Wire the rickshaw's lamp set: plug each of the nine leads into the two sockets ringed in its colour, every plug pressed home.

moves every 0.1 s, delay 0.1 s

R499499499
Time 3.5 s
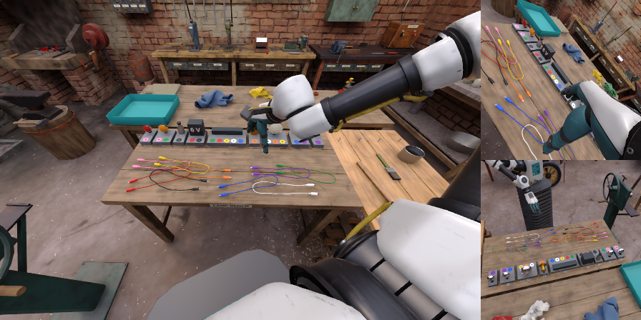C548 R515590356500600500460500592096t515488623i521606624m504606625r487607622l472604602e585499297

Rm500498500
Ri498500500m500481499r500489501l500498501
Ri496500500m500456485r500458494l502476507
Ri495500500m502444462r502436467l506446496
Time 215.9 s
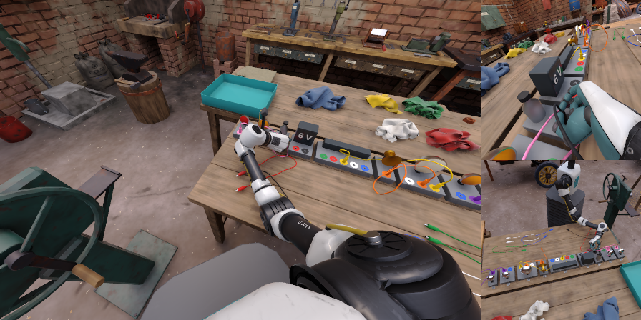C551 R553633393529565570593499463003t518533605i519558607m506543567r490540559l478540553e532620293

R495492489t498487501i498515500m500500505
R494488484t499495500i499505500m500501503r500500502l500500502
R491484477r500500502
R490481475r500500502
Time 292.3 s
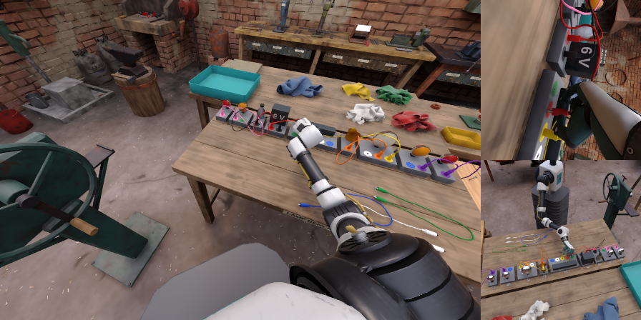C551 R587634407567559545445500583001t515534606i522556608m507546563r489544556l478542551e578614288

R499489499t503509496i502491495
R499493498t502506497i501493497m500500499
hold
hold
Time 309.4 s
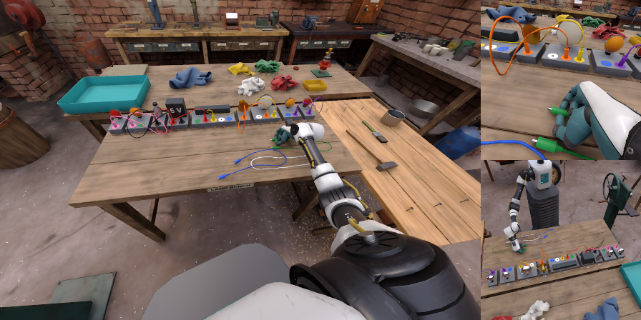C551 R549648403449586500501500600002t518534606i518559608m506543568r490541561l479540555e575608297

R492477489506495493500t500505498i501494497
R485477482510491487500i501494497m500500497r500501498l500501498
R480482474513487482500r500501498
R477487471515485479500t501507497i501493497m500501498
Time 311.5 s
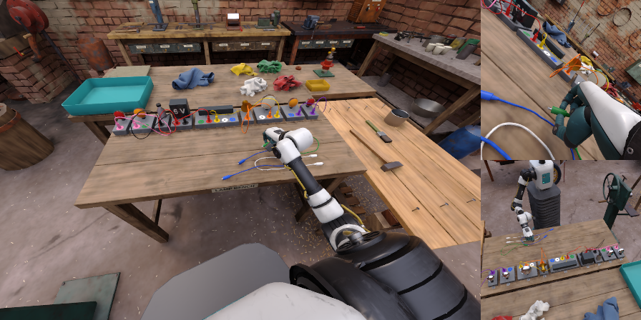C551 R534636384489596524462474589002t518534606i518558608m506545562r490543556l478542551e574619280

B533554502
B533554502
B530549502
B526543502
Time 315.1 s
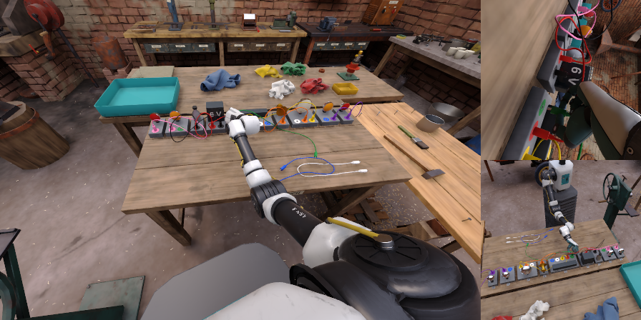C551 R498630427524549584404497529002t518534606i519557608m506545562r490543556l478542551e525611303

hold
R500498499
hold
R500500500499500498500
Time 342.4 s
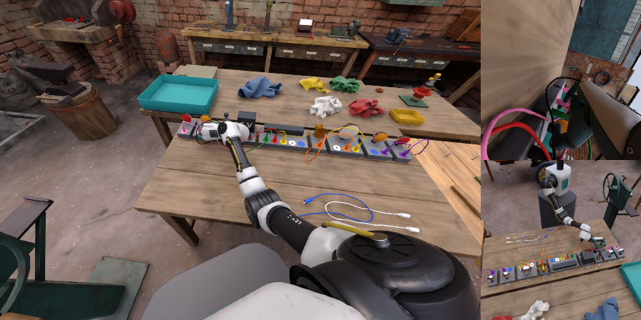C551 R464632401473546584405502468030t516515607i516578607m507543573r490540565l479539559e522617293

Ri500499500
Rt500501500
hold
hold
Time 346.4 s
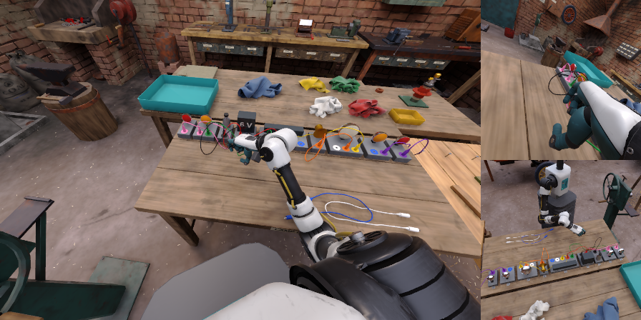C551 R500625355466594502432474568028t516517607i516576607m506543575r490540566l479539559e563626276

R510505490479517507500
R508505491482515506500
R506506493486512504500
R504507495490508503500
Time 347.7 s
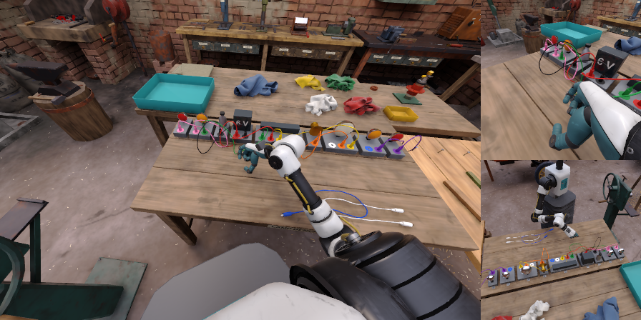C552 R506629347451585479460500592028t516517607i516576607m506543575r490540566l479539559e577622270

R502496495 B444491454
B439490450
B440491451
B447491456
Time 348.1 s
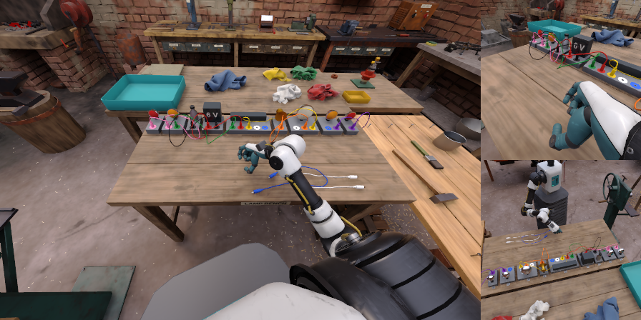C551 R505629348451585479460499592028t516517607i516576607m506543575r490540566l479539559e572622276

B457493464
B470495475
B485498487
hold
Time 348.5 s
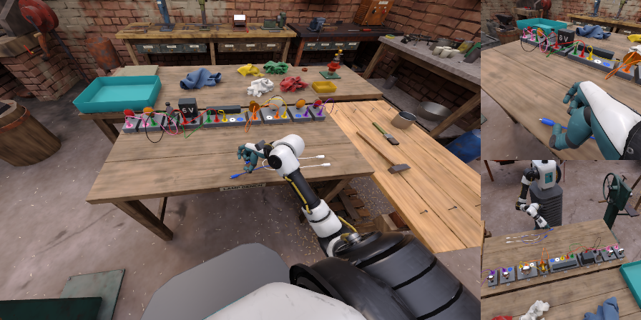C551 R504629350451585479460499592028t516517607i516576607m506543575r490540566l479539559e572623276

hold
hold
hold
hold
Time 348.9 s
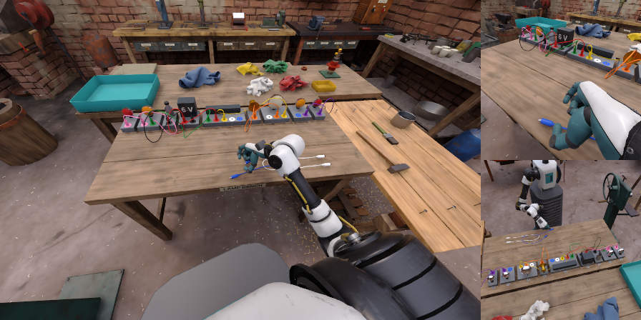C551 R505629349451585479460500592028t516517607i516576607m506543575r490540566l479539559e575623272

hold
hold
hold
R493510497t500501500i500498500
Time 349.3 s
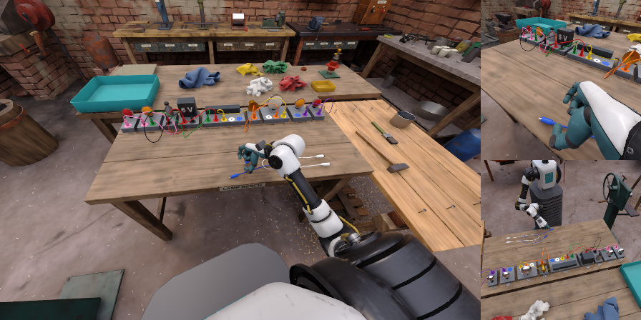C551 R505629349451585479460499592028t516517607i516576607m506543575r490540566l479539559e575623273

R488522495500500499500t501506499i501495500
R485530493500500498500
R486530494t500504500i500495500
R489527495501500498500i500495500
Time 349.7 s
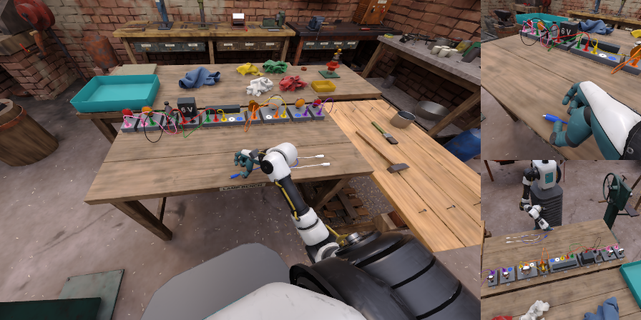C551 R500639347452585479460500592020t517522606i517572607m506543575r490540566l479539559e565628268

R492522496t500501500i500495500
R495516497t500497500i500499500
R497510498t501504499i501495499m500500498r500501499l500500499
R498504498t501504500i500499500m499500500r500501500l501500500
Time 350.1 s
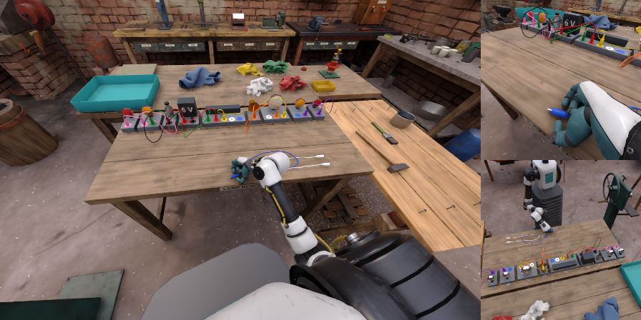C551 R498647346453586479460500592019t517522606i517568607m507543575r490540566l479539559e557631262

Rr500500501
R499500499t499502500i500498500m500500501r500500501
Rt500507498i501492497m500500497r500500498l500500498
Rt500509497i502490496r500500497
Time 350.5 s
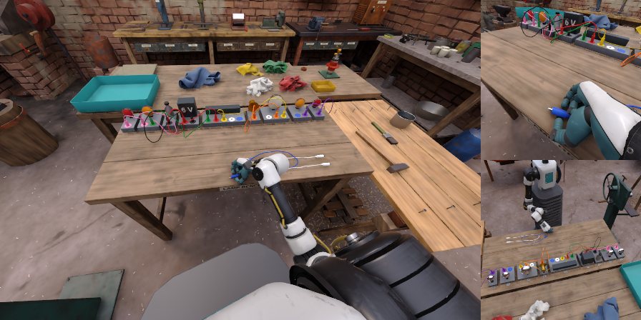C551 R497648346453586480460500592013t518526606i518565607m506543574r490540566l479539559e556631262

Rt500507498i501492497m500500497r500500497l500500497
Rt500503500i500496500m500500497r500500497l501500497
Rt500498501i500501502m500500497r500500497
Rm500500497r500500497l500500498
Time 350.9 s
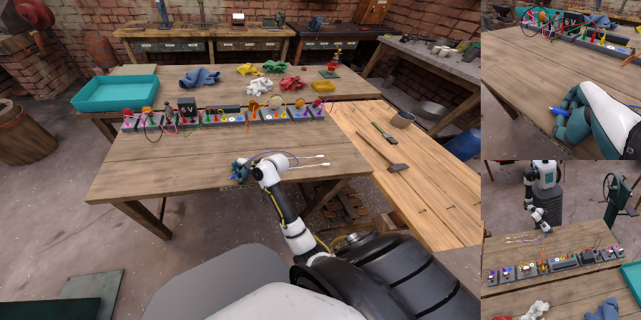C551 R497648346453586480460500592003t518532605i519558606m506543569r490540562l479539555e556632262

Rt500499501i500499501m500501498r500501498l500501498
Rt500501501
Rl500501500
Rm500500501l500500501
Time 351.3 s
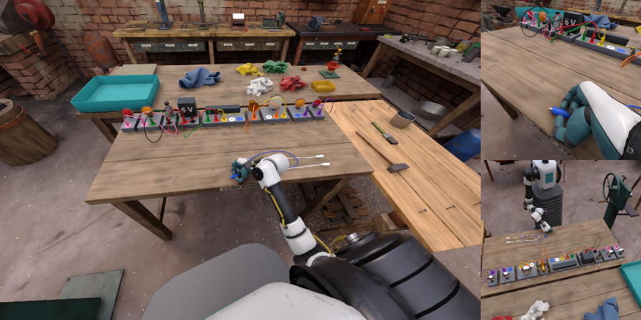C551 R497648346453586480460500592004t518532606i519558607m506544567r490541560l479540554e556631262

R500498499t500502499i501497499r500501501
R501492500502499500500t500505498i501494498r500501500
R503484503506498499500t500507497i501492496m500500499r499501499l500500499
R512478511511495496500t500504499i500495498m500500497r499500497l500501498
R522477520515493491500t500504499i501494498r500501497
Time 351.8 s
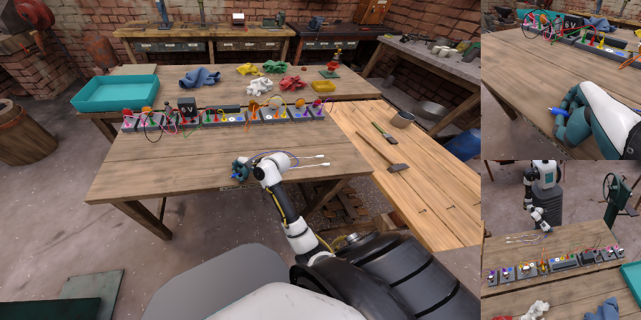C551 R499645347455588483458495591002t518534605i518557607m506544567r490542559l478540554e560630264

R533481530518491486500m500500497l500501498
R539486537520489483500t500504498i501494497m500501498r500501498
R540489537518490482500t500505497
R536491533515492484500t501506497i502492496l500500499
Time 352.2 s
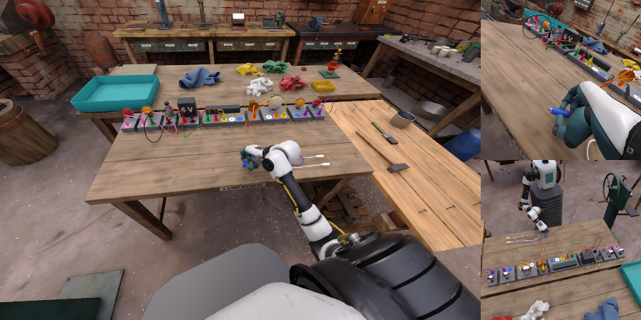C551 R511639359471596500446484582002t518534606i518557608m506544564r490543557l478542552e570625272

R528493526510496488500t501507496i502491495
R521495519506498492500t501508496i502490494
R511496510503500496500i501491495
R504498503502500498500t500504498i500494497m500500499
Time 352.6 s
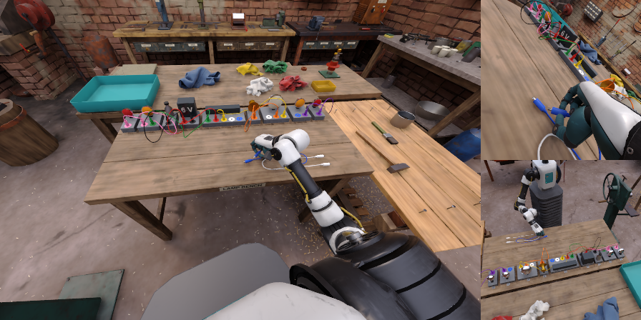C551 R525636372489598514436483575002t518534606i519557608m506545563r490543556l478542551e578619279

hold
hold
hold
hold
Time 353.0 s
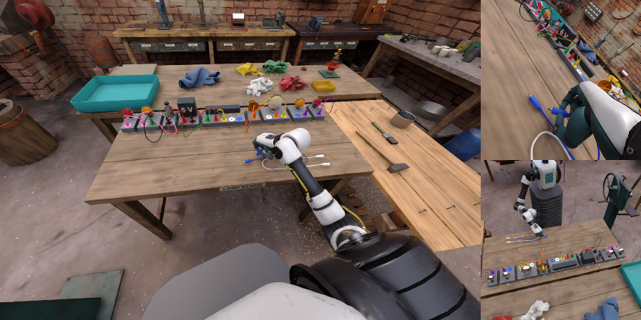C551 R526636372490598515436482575002t518534606i518557608m506545562r490543556l478542551e577619279

hold
R499499499
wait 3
B503497500
B512489499
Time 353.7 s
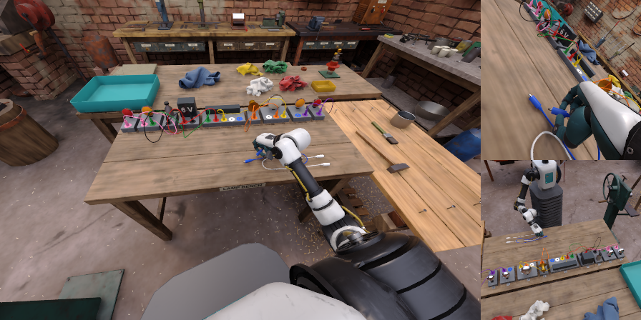C551 R526637372490598515436482575002t518534606i518557608m506545562r490543556l478542551e577619279

B524479498
B534470498
R500503505 B539465498
B537466498
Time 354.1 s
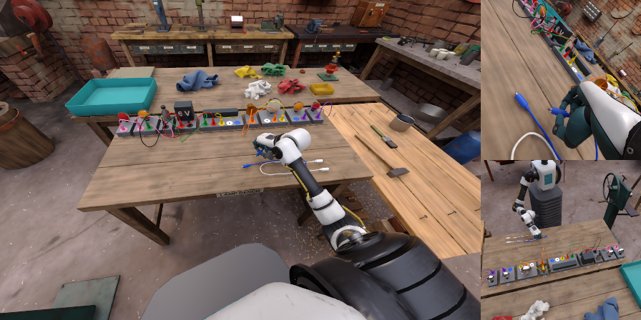C551 R526637373490598515436482575002t518534606i518557608m506545562r490543556l478542551e578619283

R499497497500500500500 B532472498
B520482499
hold
hold
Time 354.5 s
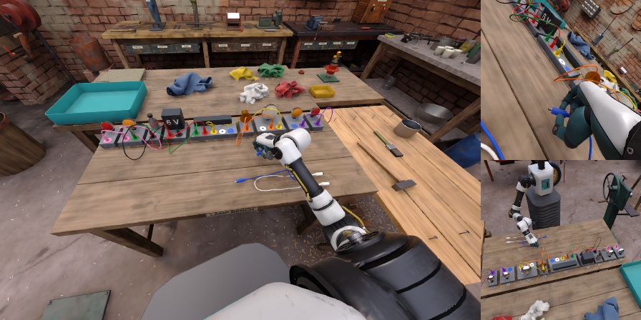C552 R525637370490598514436483575002t518534606i518557608m506545562r490543556l478542551e577619276

hold
hold
hold
hold
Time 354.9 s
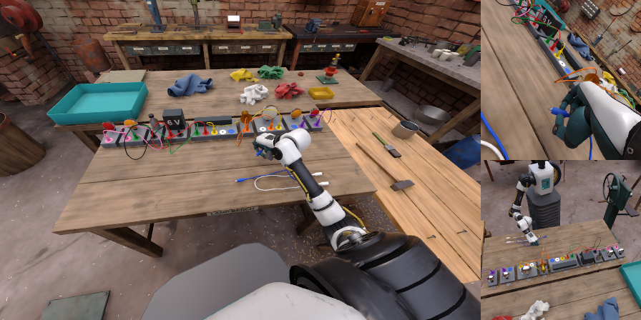C551 R526636372490598515436482575002t518534606i518557608m506545562r490543556l478542551e578619280

hold
hold
R498497498
hold
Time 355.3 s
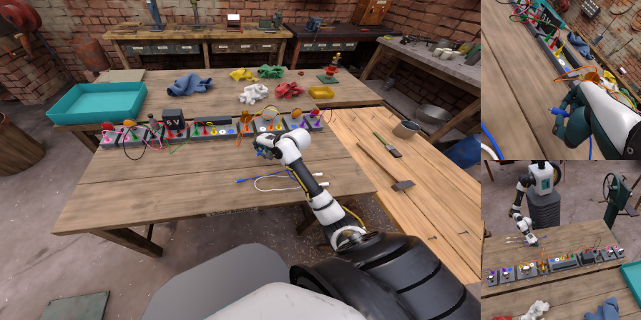C551 R526637372490598514436482575002t518534606i518557608m506545562r490543556l478542551e577619279

hold
R506496499502498497500
R514494499504495494500
R522493500506492489500
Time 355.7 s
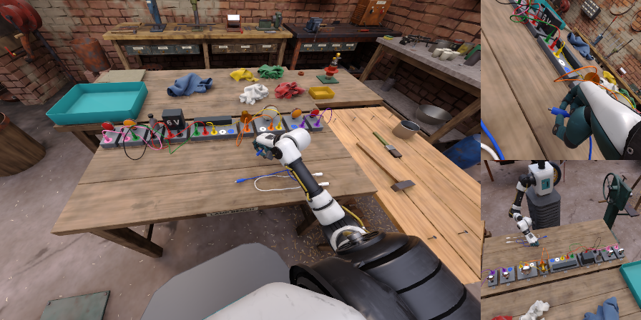C551 R526636372491598515435483574002t518534606i518557608m506545562r490543556l478542551e578619279

R528494500508490486500t500503498i502494496
R533494501509486483500
R538495501510483479500
R540495502510480477500
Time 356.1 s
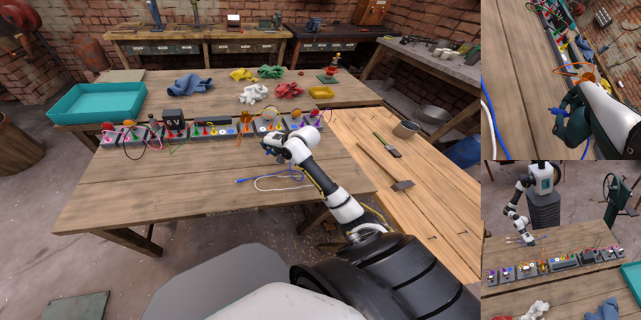C551 R538634373506597525423489563002t518534606i519557608m506545562r490543556l478542551e590611279

R540495502509478476500
R540495502507477476500
R538495503506477476500
R539494509507477477500
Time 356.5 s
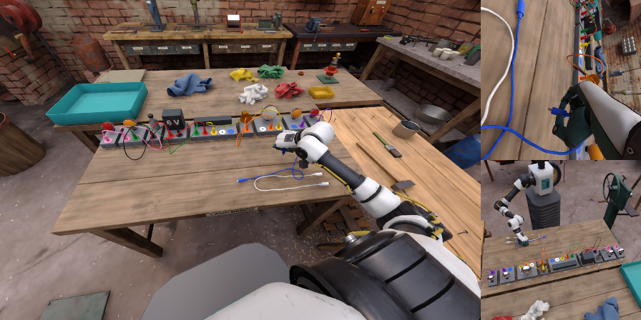C551 R558632375529585545406515532002t518534606i520557608m506545562r490543556l478542551e608588279

R540494518508478479500
R537493532512482487500
R530493544516487496500t500505498i500493497
R520494554520492505500
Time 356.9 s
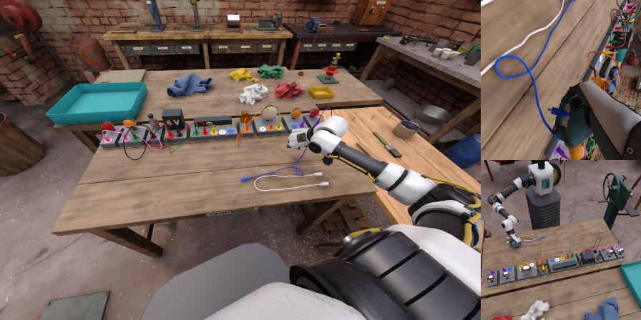C551 R573630386532569565406534510002t518534606i520557608m506545562r490543556l478542551e610581282

R511495559522496510500t500507497i500492496
R504497559521501513500t501508496i502491495
R501498557519505514500t501510495i502489494
R498501549514508513500t501511495i502488494
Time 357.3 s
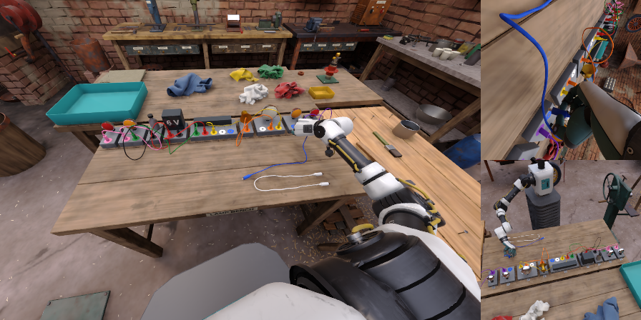C551 R578628408522554581403520513002t517534606i519557608m506545562r490543556l478542551e599594288

R497503539508509511500t502512494i502487493
R496504527503508509500i503487492
R496503517501506507500t502513493
R497502507500503504500t501511494i502489493
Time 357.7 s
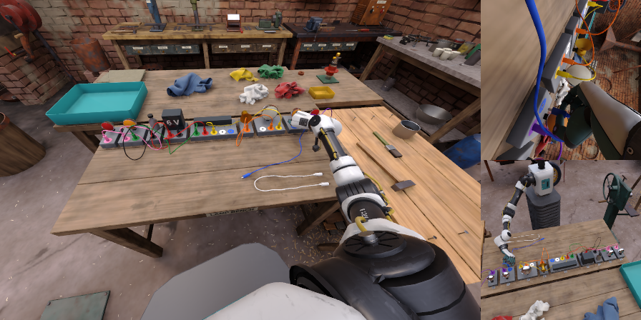C551 R578630426523547585403500526002t518534606i518556608m506545562r490543556l478542551e582600301

Rt501507497i502492496
Rt500506497i501494496
hold
hold
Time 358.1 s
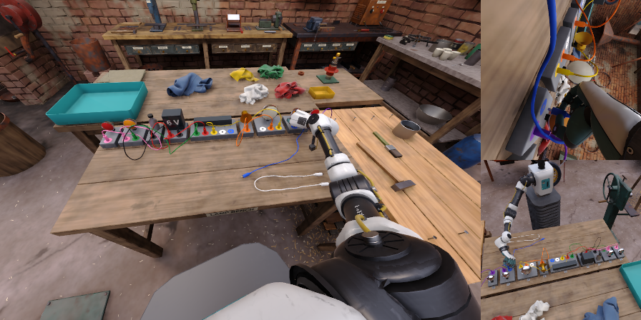C551 R578631427523548585404498528002t518534606i518557608m506545562r490543556l478542551e581600302

hold
R498497498
R498496498
hold
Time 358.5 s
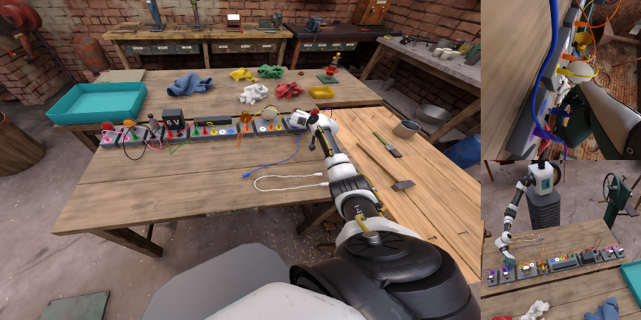C551 R577631427523548585404498528002t517534606i518557608m506545562r490543556l478542551e581600301

hold
hold
hold
R501499497499501501500
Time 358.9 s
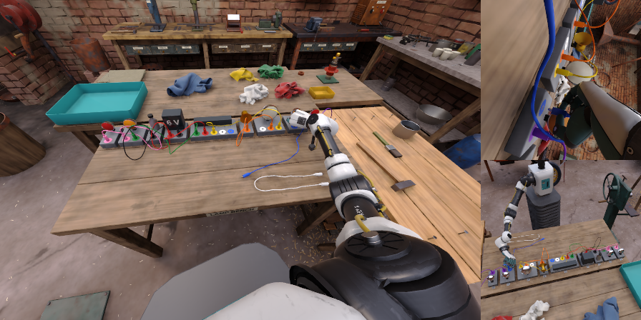C551 R577630427523548585404498528002t517534606i518557608m506545562r490543556l478542551e581600301

R501501496498501502500
R501502496
R500503497
R499503498
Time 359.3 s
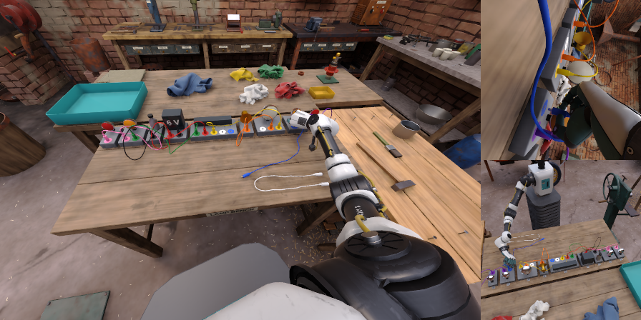C551 R578632427523550584404497529002t517534606i518557608m506545562r490543556l478542551e581600301

R498503498
R499503498
R500504498
hold
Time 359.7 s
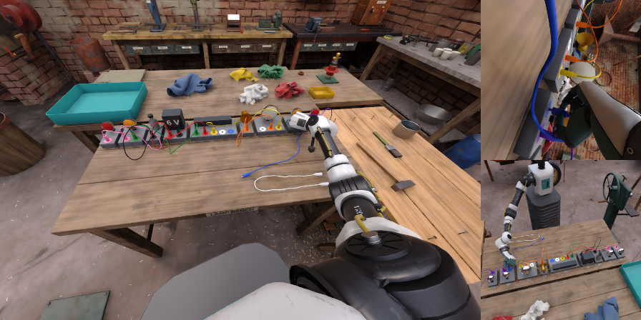C551 R578634426523549584404497529002t517534606i518557608m506545562r490543556l478542551e580600301

Rt501507497i501492496
Rt502508496i502490495
Rt502509496i502489495
R500501498t502511495i502488494
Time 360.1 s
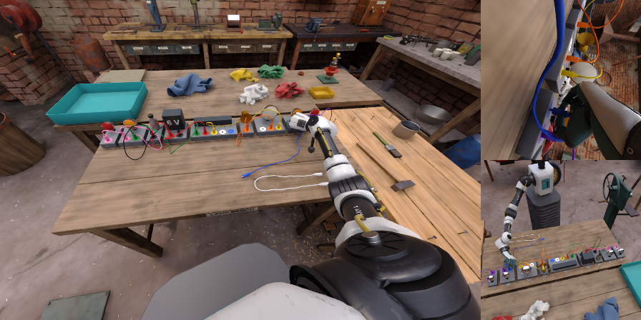C551 R578634427523549584404496529002t517534606i518557608m506545562r490543556l478542551e580600302

R500503498t502512494i503487492
R500505498
R500506498
R501507498
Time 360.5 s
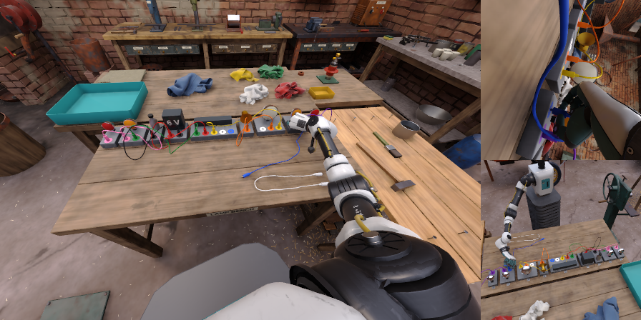C551 R578635427523549584404496529002t517534606i518557608m506545562r490543556l478542551e580600302

hold
R500506497
hold
hold
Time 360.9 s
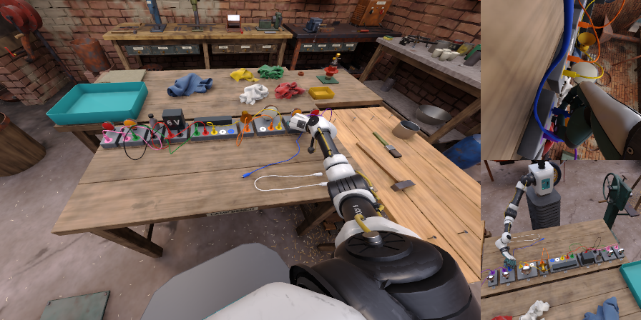C551 R578635427523549584404496529001t516535605i518557608m506545562r490543556l478542551e580600302

hold
R500502498t502506498i502493497
R500499499t499500500i500499500
R499498499t500498500i500502500
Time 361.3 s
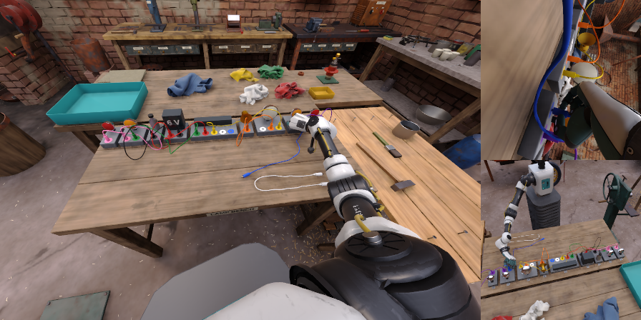C551 R578635427523549584404496529002t516535606i519558608m506545562r490543556l478542551e580600302

R500497499500500500500t500495501i499504500
R500493498501500504500t501494500i499507499m500499503r500499502l500499501
R500487498503500507500t501494500m500499506r500497503l501497503
R500483498504500509500t501499500i499503499m500500507r500498506l500499504
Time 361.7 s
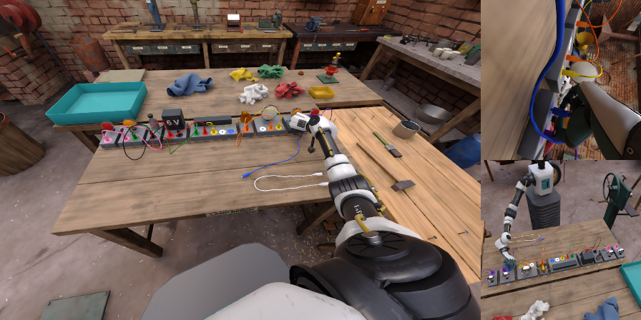C551 R578634427521550584404493529010t516529606i518563608m506544564r490542557l478541551e580600301

R500484498503500509500m500500506r500499504l501499503
R500489498502500506500i500499500m500500506r500500503l500501504
Rt501501500r500500502l501499504
Rr500500502l501499504
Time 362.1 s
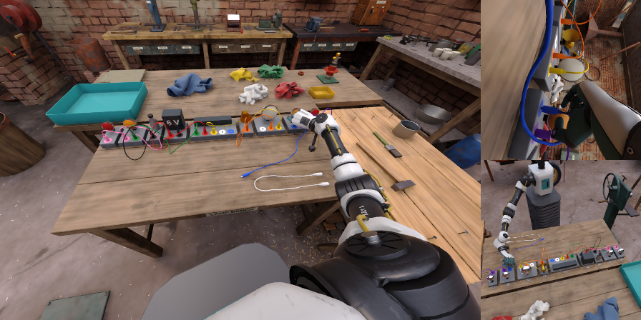C551 R578630427516549586406482528010t517529606i518565608m506544573r490540562l478540557e584598301

Rm500500502r500500502
Rr500500502
Rr500500502
Rr500500502
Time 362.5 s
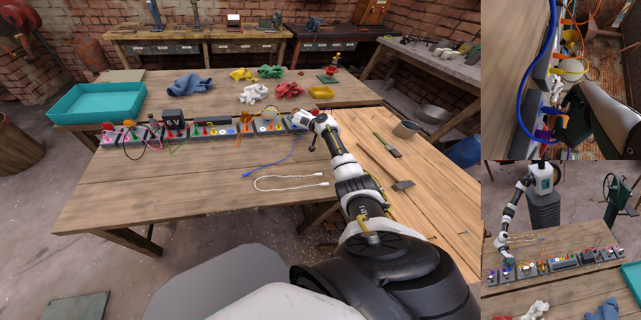C551 R578630427516549586406482528009t518530606i518565608m506543574r490540565l479539559e584598301

hold
hold
hold
hold
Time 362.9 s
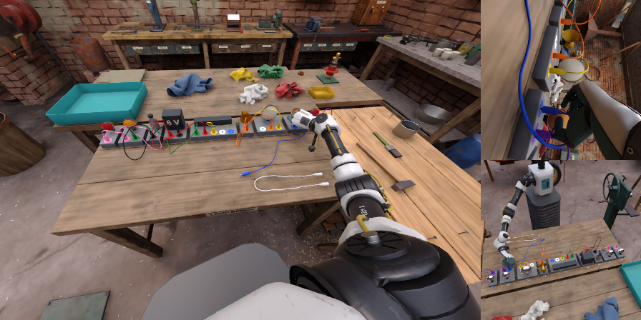C551 R578630427516549586406482528009t518530606i518565608m506543574r490540566l479539559e584598301

hold
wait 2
Rt500505500i501495500
R499497499
Ri501495500
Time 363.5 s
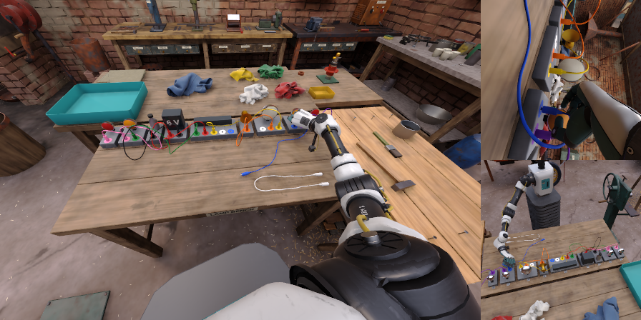C551 R578630427516549586406482528006t518532606i518562608m506543574r490540566l479539559e584598301

Ri500495500
R500498498t500501500i500496500
Rt500498500i500499500
R499498498t500501499i501497498m500500499r500500499l500501499
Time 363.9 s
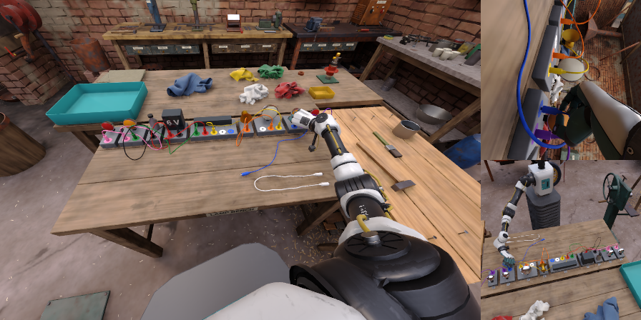C551 R578630427516549586406482528000t518535606i518557608m506544574r490540566l479539559e584598301

Rt500506497i501493496m500500497r500500497l500501498
Rt501511495i502489494l501500497
R499498498m500500497r500500497l501500497
R498499498i502491496m500500497r500500497
